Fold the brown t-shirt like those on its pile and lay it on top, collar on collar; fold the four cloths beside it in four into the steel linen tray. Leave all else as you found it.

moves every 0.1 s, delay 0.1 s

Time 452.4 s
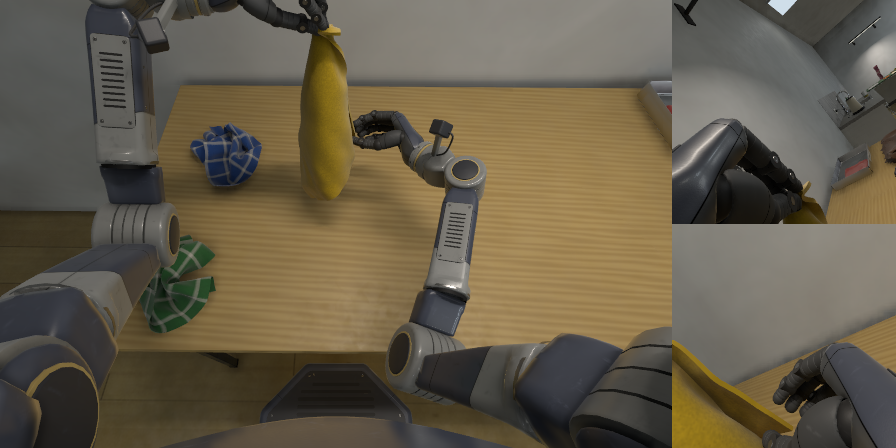C560 R505623374406528521520495598024t515527624i521566625m504566625r488567622l472569609e526625264 L489562364573567513434575488000t515461625i522450626m505451626r487453622l472451609e427601303 E500560

R495501501
hold
hold
hold
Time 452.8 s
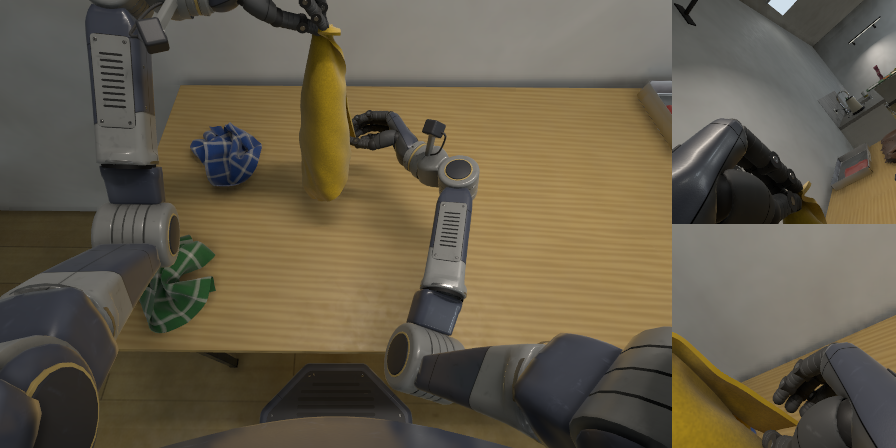C560 R504623374406528521520495598024t515527624i521566625m504566625r488567622l472569609e526625264 L489562364573567513434575488000t515461625i522450626m505451626r487453622l472451609e427601303 E500560

hold
hold
R498499499
R497499500
R496499500
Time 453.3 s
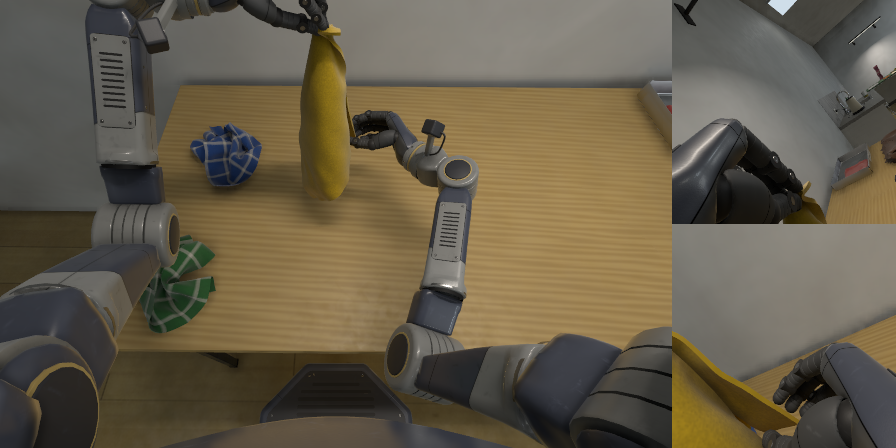C560 R503623375406528521520495598024t515527624i521566625m504566625r488567622l472569609e526625264 L489562364573567513434575488000t515461625i522450626m505451626r487453622l472451609e427601303 E500560

R496499500
hold
hold
hold
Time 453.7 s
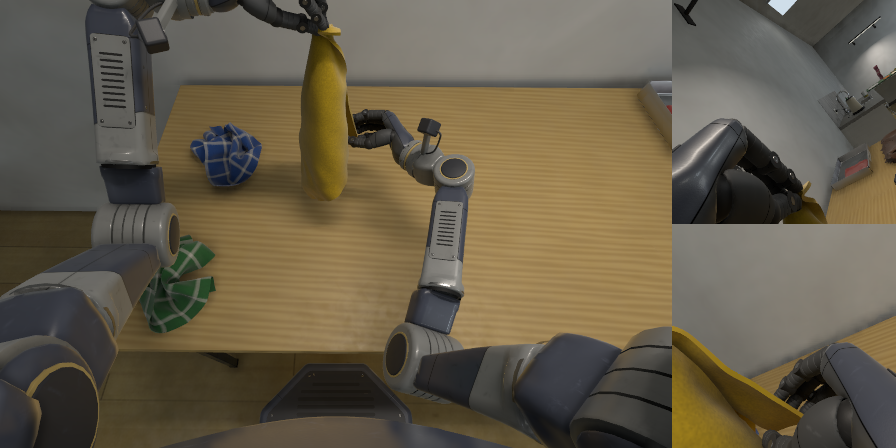C560 R502623375406528520520495598024t515527624i521566625m504566625r488567622l472569609e525624264 L489562364573567513434575488000t515461625i522450626m505451626r487453622l472451609e427601303 E500560

hold
Rt500504500i500497500m500496500r500496500l500496500
Rt500505500i500496500m500495500r500495500l500495500
Rt500505500m500495500r500495500l500495500
